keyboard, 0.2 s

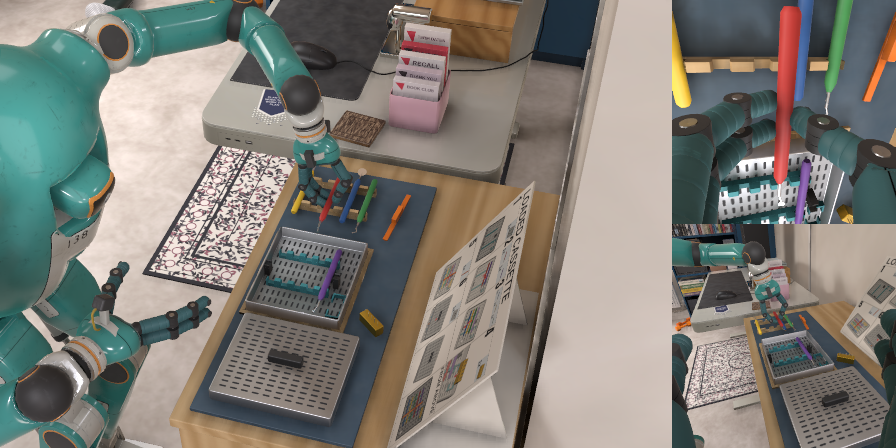R -255 1064 1010, 52 7 85, 85 1 -52, 126, tips 0 -75 146, 12 74 147, -12 74 147. L -14 1293 1474, 22 97 -8, 93 -24 -27, 6, tips 0 12 145, 12 -11 147, -12 -12 147. Base. Camera 2110, 0 68 73, 100 0 0

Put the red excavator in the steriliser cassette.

L> a8 r1 s52 j1 x6
